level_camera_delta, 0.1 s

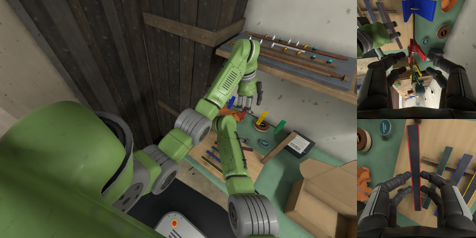R 288 684 383, 42 90 12, -36 29 -88, 17, tips 18 -17 147, 18 15 146, -18 16 147, -18 -16 147. L 322 454 453, 39 91 -12, 66 -19 73, 45, tips 18 31 147, 18 -31 147, -18 -31 147, -18 31 147. Base. Camera 787, -1 76 64, 100 1 0

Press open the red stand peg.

R500500500500500500485t500502500i500495498m500494498r500506498 L500500500500500500501t500500500i500500499m500500499r500500499 B500500500
